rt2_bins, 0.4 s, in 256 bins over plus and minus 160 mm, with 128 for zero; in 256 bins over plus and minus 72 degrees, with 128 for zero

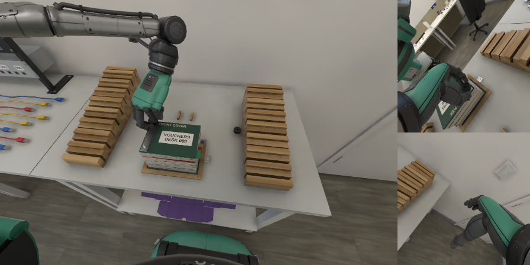R 404 -405 258, 1 1 -100, 100 0 1, 96, tips 15 -12 123, 21 106 124, 4 106 125, -13 107 122, -28 104 102. L 423 186 124, 0 2 -100, 91 -40 0, 24, tips 16 -27 124, 24 -67 125, 6 -66 125, -10 -43 56, -22 -42 51. Base. Head 8 45. Camera 142 10 465, 59 10 -80, 14 -99 -2

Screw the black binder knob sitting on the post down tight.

0 128 128 128 128 128 128 0 128 128 128 128 128 128 128 128 128 128 128 128 128 128 128 127 129 127 127 127 207 190 128 128 128 128 128 128 128 128 128 128 129 129 128 129 129 128 128 128 128 128
